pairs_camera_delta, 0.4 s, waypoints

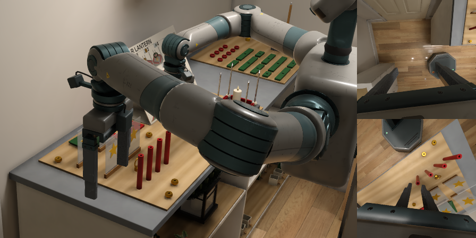R -27 1 1904, -7 88 47, -94 10 -33, 33. L -150 119 1205, -8 88 47, 38 -41 83, 128. Base. Camera 1068, 8 -88 -47

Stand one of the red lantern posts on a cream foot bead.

R: position x=-8 y=+56 z=+25 rotation rx=-0.4 ry=+0.9 rz=+1.2 | L: position x=+1 y=-1 z=+0 rotation rx=+0.0 ry=-0.1 rz=+0.1 | base forward=+0 left=+0 turn_left=+0.0
